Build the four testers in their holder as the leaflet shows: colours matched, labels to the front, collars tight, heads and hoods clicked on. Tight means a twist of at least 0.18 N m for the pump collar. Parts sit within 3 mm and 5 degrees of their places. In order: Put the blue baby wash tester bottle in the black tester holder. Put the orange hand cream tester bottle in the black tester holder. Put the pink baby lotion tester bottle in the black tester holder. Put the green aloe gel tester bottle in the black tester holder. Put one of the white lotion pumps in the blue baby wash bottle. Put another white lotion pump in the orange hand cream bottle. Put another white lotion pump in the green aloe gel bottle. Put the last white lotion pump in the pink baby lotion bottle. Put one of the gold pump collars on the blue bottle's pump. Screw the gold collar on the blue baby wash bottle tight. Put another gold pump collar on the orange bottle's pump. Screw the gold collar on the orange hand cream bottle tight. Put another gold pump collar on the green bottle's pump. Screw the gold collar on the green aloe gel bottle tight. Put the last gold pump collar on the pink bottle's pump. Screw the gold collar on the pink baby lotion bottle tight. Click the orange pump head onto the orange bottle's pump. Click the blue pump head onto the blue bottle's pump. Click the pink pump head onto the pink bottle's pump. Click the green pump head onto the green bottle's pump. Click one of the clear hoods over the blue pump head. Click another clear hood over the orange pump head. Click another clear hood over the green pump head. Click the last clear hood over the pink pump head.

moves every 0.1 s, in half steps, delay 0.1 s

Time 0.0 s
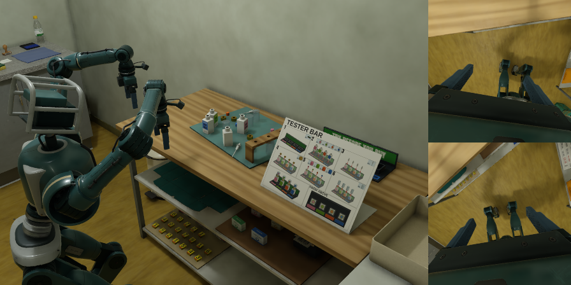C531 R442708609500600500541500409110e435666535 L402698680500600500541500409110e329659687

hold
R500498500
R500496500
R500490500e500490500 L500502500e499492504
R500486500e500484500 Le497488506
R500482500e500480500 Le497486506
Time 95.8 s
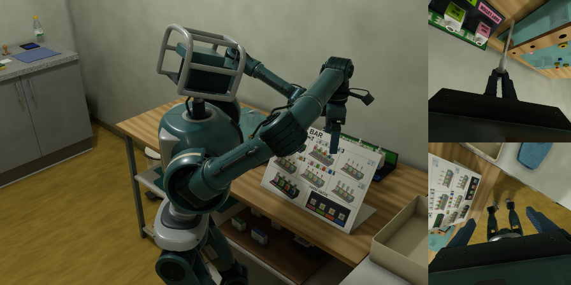C531 R578661522500600500490500400110e536620460 L587716676525566571406499533011e514650672

hold
hold
hold
L518482500506516496500
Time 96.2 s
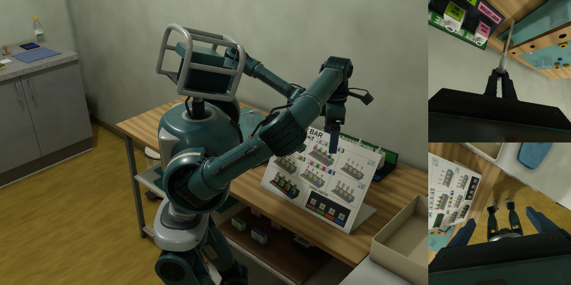C531 R578661522500600500490500400110e535620461 L587716676525567571406499534011e514650672

L541468503514534494500
L566468502521552488500
L584478502527566482500
L595486498527574473500
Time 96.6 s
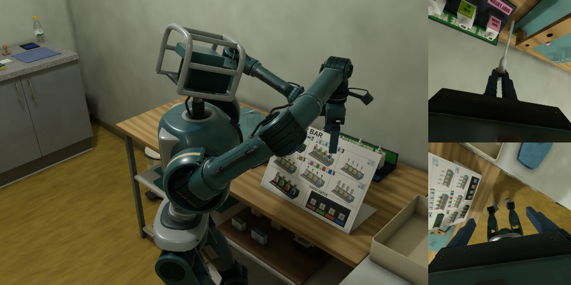C531 R578661522500600500490500400110e535620461 L596711676544558568416499554011e511649672

L592492495524576470500
L580496491520568470500
L570500490515558470500
L565506490511550470500
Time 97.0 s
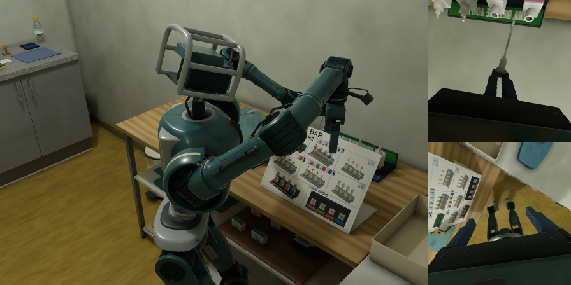C531 R578661522500600500490500400110e535620461 L615709675584534542455500590011e507653674

L565522495510536467500
L568536498509522464500
L550546498505512471500
L522542500503504481500
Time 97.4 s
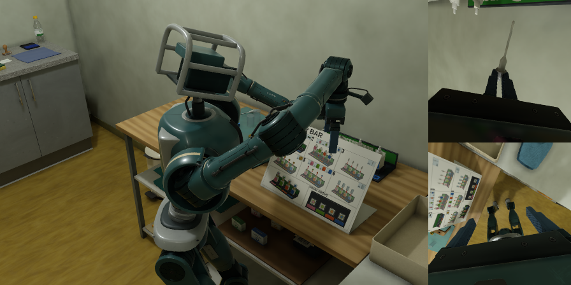C531 R578661522500600500490500400110e535620460 L629713673598510518482499598011e508677676

L504526500503500490500
hold
hold
L502500501
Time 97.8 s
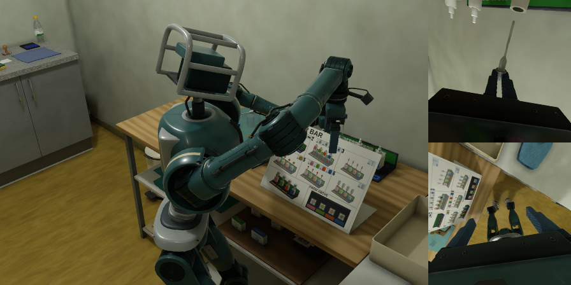C531 R578661522500600500490500400110e535620460 L632719673599501516484499599011e509689674

hold
L500500500
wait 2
L497506501
L497514501
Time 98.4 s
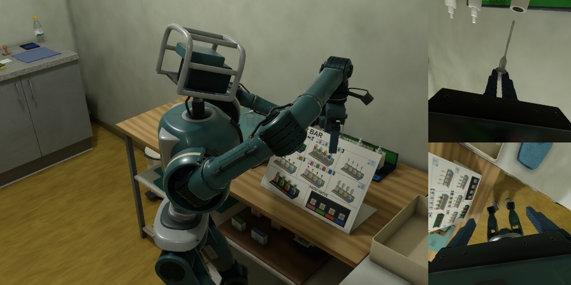C531 R578661522500600500490500400110e535620461 L632719673599501516484499599011e509689674

L499528502
L500540500
L501552498
L500560500
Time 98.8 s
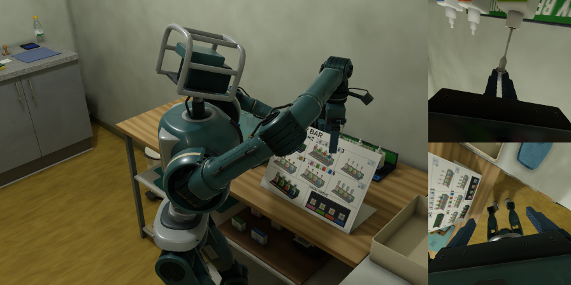C531 R578661522500600500490500400110e535620461 L632726673599501516484499599011e510693673

L500558500
L500552500
L500542500
L500534500
